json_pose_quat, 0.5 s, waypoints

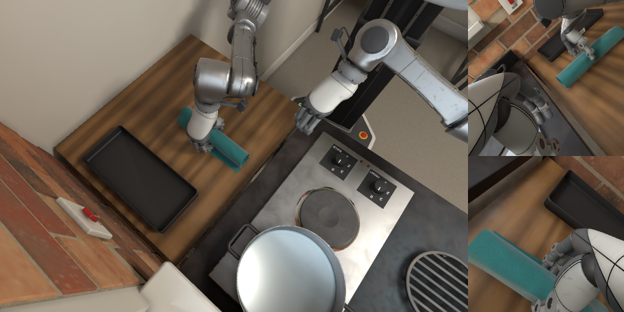R 609 -304 893, -34 6 -94, 93 -15 -35, 41, tips 14 20 134, 25 77 135, 7 77 135, -11 76 132. L 472 -87 997, 0 0 -100, -95 32 0, 30, tips 15 -27 134, 25 -74 135, 6 -74 135, -11 -75 132. Base. Camera 891 -66 1620, -33 -20 -92, -52 85 0
{"right": {"position": [0.609, -0.304, 0.893], "rotation": [0.134, -0.749, -0.639, 0.113], "gripper": 0.041, "thumb": [0.014, 0.020, 0.134], "index": [0.025, 0.077, 0.135], "middle": [0.007, 0.077, 0.135], "ring": [-0.011, 0.076, 0.132]}, "left": {"position": [0.472, -0.087, 0.997], "rotation": [0.001, 0.584, -0.812, -0.002], "gripper": 0.030, "thumb": [0.015, -0.027, 0.134], "index": [0.025, -0.074, 0.135], "middle": [0.006, -0.074, 0.135], "ring": [-0.011, -0.075, 0.132]}, "base": [0.000, 0.000, 0.000]}

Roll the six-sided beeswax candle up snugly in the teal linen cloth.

{"right": {"position": [0.612, -0.303, 0.893], "rotation": [0.132, -0.750, -0.639, 0.112], "gripper": 0.027, "thumb": [0.016, 0.041, 0.130], "index": [0.024, 0.066, 0.133], "middle": [0.007, 0.073, 0.134], "ring": [-0.011, 0.072, 0.131]}, "left": {"thumb": [0.015, -0.026, 0.134], "index": [0.025, -0.075, 0.136]}}
